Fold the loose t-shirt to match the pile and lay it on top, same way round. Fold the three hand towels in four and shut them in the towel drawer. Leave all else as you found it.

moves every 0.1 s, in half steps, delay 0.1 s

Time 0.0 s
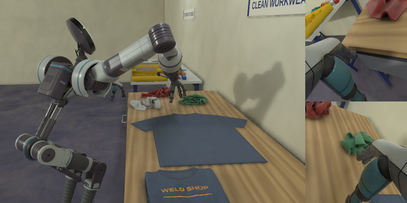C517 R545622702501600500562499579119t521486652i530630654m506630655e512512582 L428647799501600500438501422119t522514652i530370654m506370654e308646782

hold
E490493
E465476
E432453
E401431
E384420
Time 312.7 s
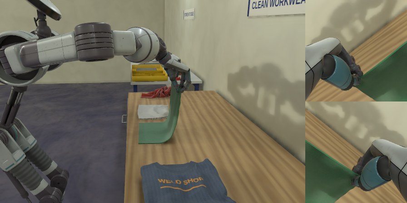C517 R537574574509600501597491521000t521549654i531564655m506563653e454509464 L532571635509600500401509507000t520451653i532439655m506437655e428530727

R530532501 L530532501
R528526501500500502500 L528526501500500500500
R526522501 L526522501
R522520500 L522522500
R522520500e506504509 L522520502500500500500
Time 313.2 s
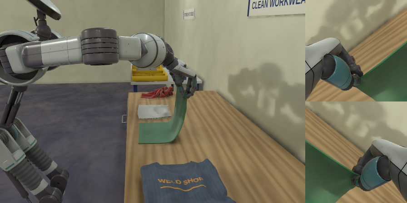C517 R545581574507600500597493521000t521549654i531564655m506563653e457513468 L540578635508600500401508507000t520451653i532439655m506437655e432533723

R518516501502500500500 L520518502500500502500
R518514501 L518514501
R514512501500500500500 L514512501
R512510500 L512510500
R506506499 L506506501
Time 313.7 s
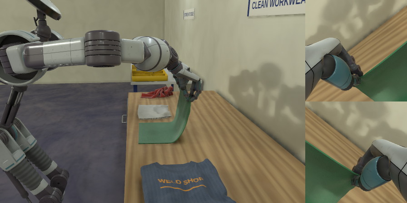C517 R549585574507600501597493521000t521549654i531564655m506563653e459514471 L545583635507600500400507507000t520451653i532439655m506437655e434535720

R502502500
hold
L500500500
hold
hold
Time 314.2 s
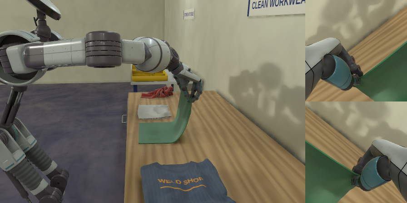C517 R550586574507600501597493521000t521549654i531564655m506563653e460515471 L546584635507600500400507507000t520451653i532439655m506437655e434535720

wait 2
R494502499 L494502501
R488506500500502498500 L488506500500500498500e492498509
R482510499501502496500 L482512499501500496500e485500516
R478510498501502494500 L478512498501502494500
R474510499501502492500 L474514499501502494500
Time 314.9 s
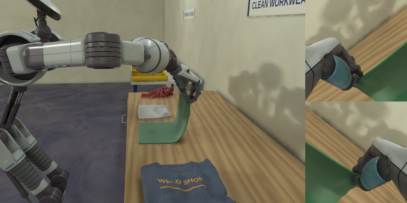C517 R548587574509600501598491520000t521549654i531564655m506563653e459516470 L544585635508600500401508507000t520451653i532439655m506437655e433535722

R468516498499502492500 L470520499499502494500
R464518499499502492500e491508484 L467522500499502492500
R462518499499502492500e491508484 L465522500500504490500
R460520499501502492500e491512484 L462524499502504490500
R458526498501504492500e491518482 L458530498501502492500
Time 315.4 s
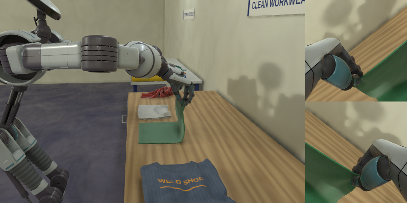C517 R541590574516599501597484519000t521549654i531564655m506563653e457518465 L537589635516599500402516509000t520451653i532439655m506437655e427539727

R460522499500504490500e494518489 L462524499499502492500
R460524499500502490500e492520486 L462526499499504492500
R460524499500500490500e491522484 L462526499500502490500
R460526499500500490500e494524491 L460528499502500490500
R462528499500502490500e496524491 L460530499502500490500
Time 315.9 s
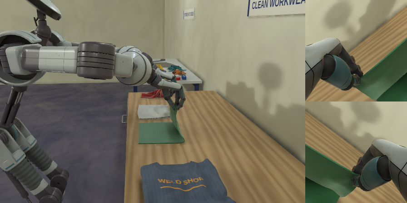C517 R530597573525597501595475516000t521549654i531564655m506563653e454523461 L527596635524597500404524511000t520451653i532439655m506437655e420544732

R464528499500500490500e494526489 L462528499500502490500
R462530499500500490500e494526489 L462530499500502490500
R462528499500500490500e495526493 L462530499500500490500
R462528499500500490500e495528493 L462530499500500490500
R464528499502500490500e495530495 L462530499500500490500
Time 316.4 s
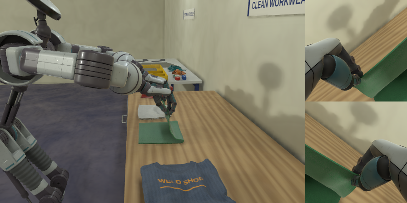C517 R521604573534594501593466516000t521549654i531564655m506563653e453530459 L517603635533594500406533512000t520451653i532439655m506437655e413550736

R464530499502500490500e495532495 L464530499502500490500
R462530499500500490500e496530497 L464532499502500490500
R464532497500500490500e498530502 L462532497500500490500
R466530498500500490500 L464530499500500488500
R464534497499500492500 L464532499500500490500
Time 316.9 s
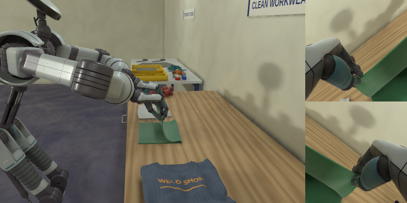C517 R512611573543590502589457516000t521549654i531564655m506563653e452538458 L507611634542591500410541512000t520451653i532439655m506437655e406556739

R465532500500500490500 L465532500500500490500
R467532500500500490500 L466534498502500490500
R467534500499500492500e501528506 L468538498502500490500
R468534498501500492500e499528506 L468536498499500492500
R470536499501500492500e499534508 L467536500499500492500
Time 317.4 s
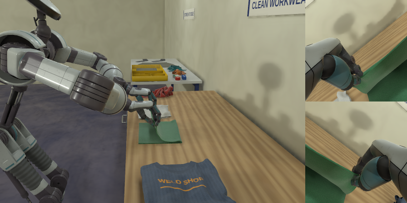C517 R503619573550587501585450516000t521549654i531564655m506563653e451547459 L499619634550587501414549512000t520451653i532439655m506437655e400563740

R470536499499500492500e499536508 L467536500501500492500e481520503
R471534501499500492500e498534510 L470534499502500490500e484518501
R474528499499500492500e499528508 L474530499499500492500
R476530500501500492500 L476530500499500494500
R480524498501500494500 L480526500501500494500
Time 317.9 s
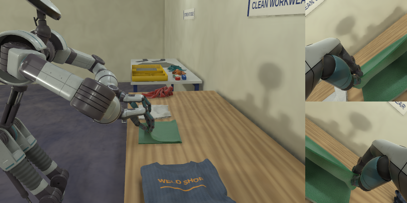C517 R496628573556583502582444516000t521549654i531564655m506563653e450555460 L491628634556583501418556512000t520451653i532439655m506437655e395568740

R482520499499500496500 L482520499501500494500
R486516499499500496500 L484516499501500496500
R488514500501500496500 L488514500501500496500
R494508501
hold
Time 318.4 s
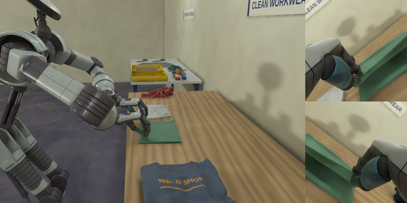C517 R491633572560580502579441516000t521549654i531564655m506563653e449560461 L487633634560580501420559512000t520451653i532439655m506437655e392572740

R500500500
hold
R498500500 L498502500
R494506499 L494506501
R492510501e503504507 L490510500
R490514500 L488512500
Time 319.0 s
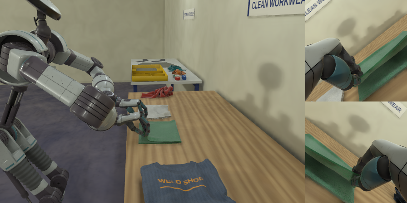C517 R491633572560580502579440516000t521549654i531564655m506563653e449561461 L486633634560580501420559512000t520451653i532439655m506437655e391573740

R490512500 L490512500
L494510501
hold
hold
hold
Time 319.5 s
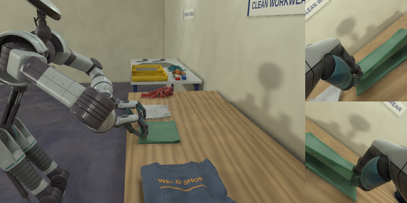C517 R489636572560580502579440516000t521549654i531564655m506563653e449563462 L484636634560580501420559512000t520451653i532439655m506437655e390574740

Rt503525490i498482492m501495497 Lt504478491i497514494m500507496
Rt502510495i499496497m500504499 Lt503492496i498501498m500497498
Rt501493499i498511501m500513501 Lt502508500i498486501m500488500
Rt500487500i498515501m500513501 Lt502513501i498483501m500488500
Rt501485500i498518500m500514501 Lt503515501i498482500m500485500
Rt500491501i499509499m500507501 Lt500509500i499491499m500492500
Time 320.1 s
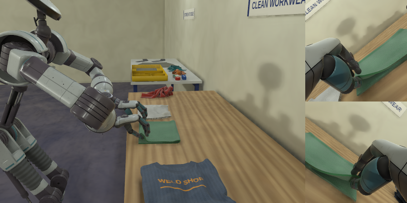C517 R489636572560580502579440516015t522540653i530576656m506575654e449563462 L484636634560580501420559512014t521460653i530425655m506426654e390574740

Rt500498500i500502498m500503500 Lt500503500i500497499
Ri500498499 Li500501500
Lt500499500
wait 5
R492496499 L492494499
R486490499 L484488499
R476484500 L476482500
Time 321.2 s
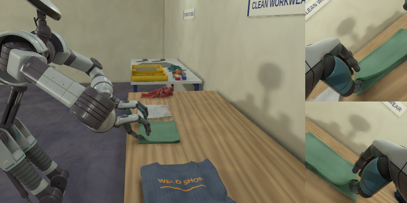C517 R488635572560580502579440516024t522536653i529580654m506580654e449563462 L484636634560580501420559512025t522465653i530420655m506419654e390574740

R469480501e500496500 L470478499e490484510
R464476499e502496500 L466474498
R464472497e498496498 L465470500
R466470496e497498495 L469468504499500504500
R472464495500500502500e497488491 L478458510499500506500
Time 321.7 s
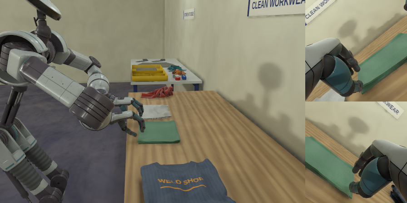C517 R480630572560580502579440516024t522536653i529580654m506580654e449562461 L476630634560580501420559512025t521465653i530420655m506419654e387571743

R484462489498500510500e493474482 L489458518500500512500
R497456485499500516500e491454472 L498456522499500516500
R505452483499500518500 L504454525499500518500
R507454483499500518500 L504456525499500518500
R507456483499500518500 L506458523499500516500
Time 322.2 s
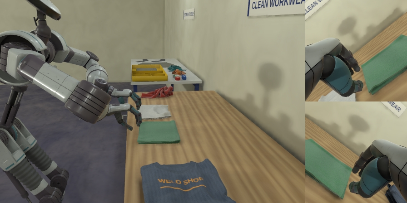C517 R477620569553585502584448516024t522536653i529580654m506580654e447554455 L473619638551586501415551512025t521465653i530420655m506419654e383560747

R506468489500500512500 L503470517500500512500
R505486495501502506500 L503486509
hold
hold
L500500500
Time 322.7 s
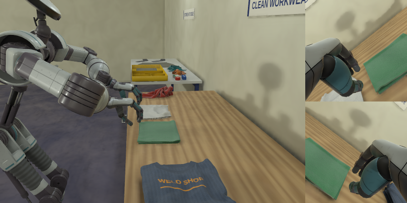C517 R478614567545590501588456515024t522536653i529580654m506580654e444548451 L473613642544590500411543512025t521465653i530420655m506419654e380554750

R500498500500498500500t500497500i500503500m500503500 L500498500500502500500t500502500i500498500m500498500
R505494495500496502500t500494500i500506500m500506500e494482489 L506496501502504502500t500506500i500494500m500494500
R513488486499494506500t500492500i500508500m500508500 L513490506501508506500t500508500i500492500m500492500
R520482479498492510500 L521484508502514511500
R525480472497490514500 L526478511502518513500
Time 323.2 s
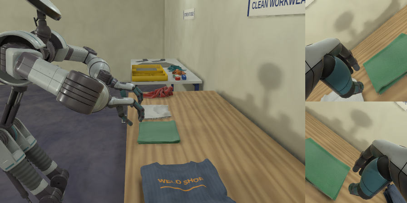C517 R479612566543590502589457518035t521530653i530586654m506586654e443545449 L474612642542591500410542515035t521470653i530414655m506414654e380552750

R528476470497488514500 L528474511501520514500
R530474469497488516500t500499500m500501500 L530474514503522515500i500499500
R532474469499486516500e453448459 L532474514503522515500e503460505
R532474469499486516500 L532474514501522514500
R532474467499486516500 L532472514501522514500
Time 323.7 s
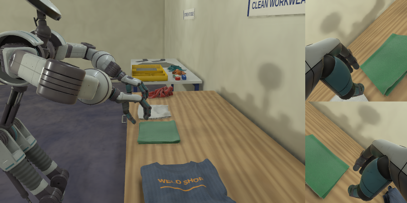C517 R485607558531595503591469528041t521527653i530589654m506589654e432533438 L481607645530595496410530532042t521473653i530411655m506411654e379544752

R530474467497488516500 L532476512501522514500
R532472467497488514500 L532474512503522515500
R532474471499488516500 L532476512503522517500
R532476471499488516500 L530476512503522517500
R529476473497488514500 L529478509501520514500
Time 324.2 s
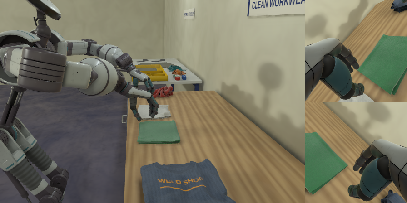C517 R493600550517598504590483539042t521527653i530589654m506590654e423524431 L489600648517598495415517551042t521473653i530411655m506411654e383537751

R525480476498490510500e487472494 L523482508502516511500
R517484483499494508500 L517486507501512508500
R508492489 L509490504
R503496496500498502500
hold
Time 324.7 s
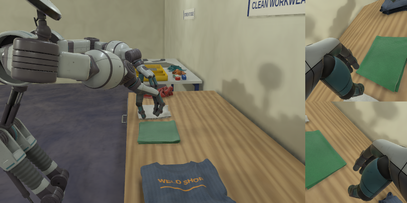C517 R498596545508600504588491546042t521527653i530589654m506590654e420518430 L494596650507600494421509561042t521473653i530411655m506411654e389534749

hold
hold
hold
B500502500
B500505500
B500507500
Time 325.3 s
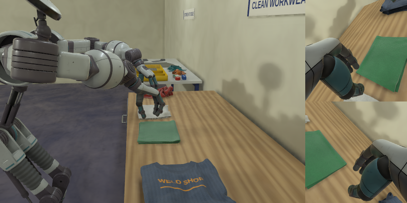C517 R498596545508600504588491546042t521527653i530589654m506590654e420518430 L494596650507600494421509561042t521473653i530411655m506411654e389534750

B500508500
B500510500
B500512500
B500514500
B500515500
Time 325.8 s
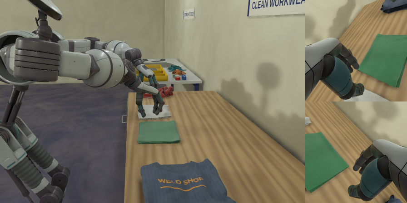C517 R497596550508600504588491546042t521527653i530589654m506590654e419518434 L493596655507600494421509561042t521473653i530411655m506411654e389534754

B501517500
B501519500
B500521500
B500522500
B500524500
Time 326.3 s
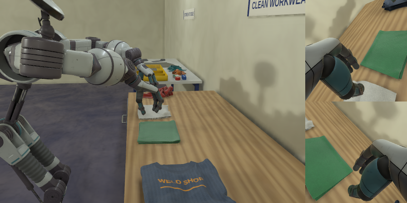C517 R497596560508600504588491546042t521527653i530589654m506590654e419518444 L493596665507600494421509561042t521473653i530411655m506411654e388534763

B500525500
B500527499
B501528499
B501530500
B501531500
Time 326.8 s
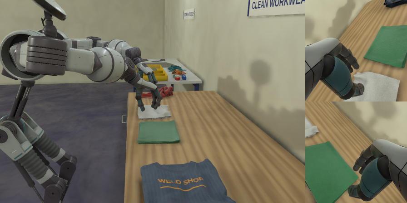C517 R496596573508600504588491546042t521527653i530589654m506590654e418518457 L492596678507600494421509561042t521473653i530411655m506411654e387534777

B500532500
B500533500
B500535500
B501536500
B501537500
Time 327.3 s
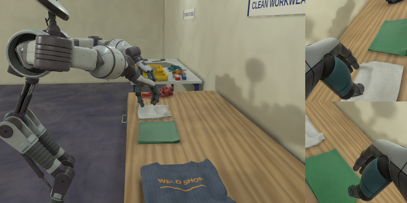C517 R495596590508600504588491546042t521527653i530589654m506590654e417518474 L491596695507600494421509561042t521473653i530411655m506411654e386534793

B501538500
B500539499
B500539499
B500540500
B501541500
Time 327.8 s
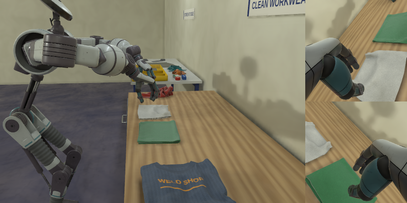C517 R493596610508600504588491546042t521527653i530589654m506590654e415518493 L490596715507600494422509561042t521473653i530411655m506411654e385534813

B501542500
B501542500
B500542500
B500542500
B501543500
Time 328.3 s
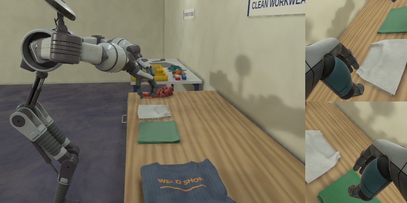C517 R492596632508600504588491546042t521527653i530589654m506590654e414518515 L489596737507600494422509561042t521473653i530411655m506411654e384534835

B501543500
B501543499
B500543499
B500544500
B500543500
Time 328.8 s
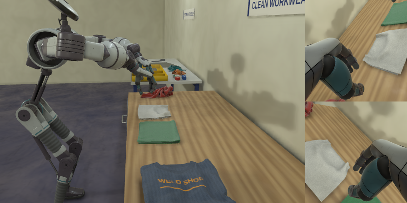C517 R491596654508600504588491546042t521527653i530589654m506590654e413518537 L487596759507600494422509561042t521473653i530411655m506411654e383534857

B501543500
B501542500
B501542500
B501542500
B501541500
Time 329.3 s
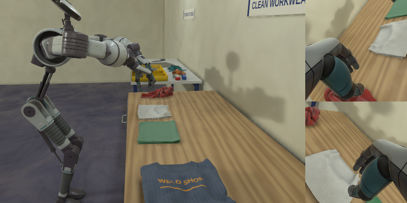C517 R490596676508600504588491546042t521527653i530589654m506590654e411518559 L486596781507600494422509561042t521473653i530411655m506411654e382534879

B500540500
B500540499
B500539499
B501538500
B501537500
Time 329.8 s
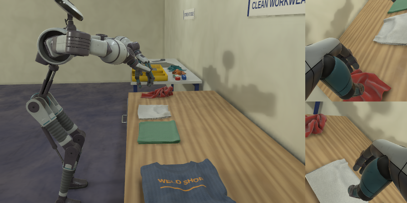C517 R488596696508600504588491546042t521527653i530589654m506590654e410518580 L485596801507600494422509562042t521473653i530411655m506411654e381534900

B501536500
B500535500
B500534500
B500533500
B501531500
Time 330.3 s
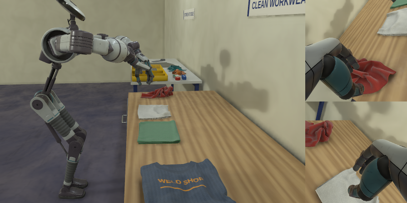C517 R487596715508600504588491546042t521527653i530589654m506590654e409518598 L484596820507600494422509562042t521473653i530411655m506411654e380534918

B501530500
B500529499
B500527499
B500525500
B500524500
